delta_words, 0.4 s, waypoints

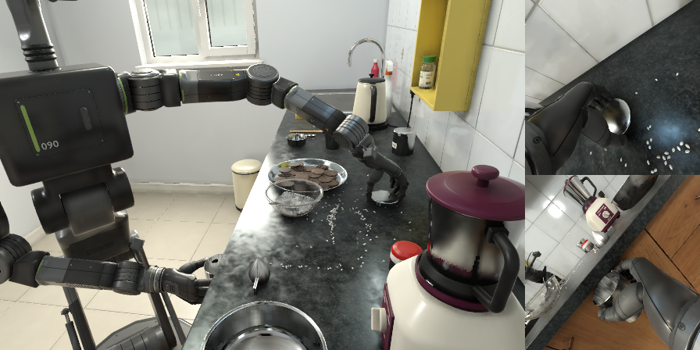R -138 556 655, 84 9 54, 54 0 -84, 68, tips 15 6 125, 21 88 126, 4 89 125, -12 89 121, -28 89 109. L 319 482 839, -1 100 -1, -100 -1 -4, 72, tips 14 -2 124, 22 -89 125, 4 -89 125, -13 -82 121, -28 -84 109. Camera 1410, -3 42 91, 100 6 0

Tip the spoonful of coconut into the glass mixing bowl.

R right 0 close 15t500522498i500488500m501494499r500496500l500500500 L left 39 up 3 near 9 tipaway 0 close 15t502469498i499518499m500509499r500504499
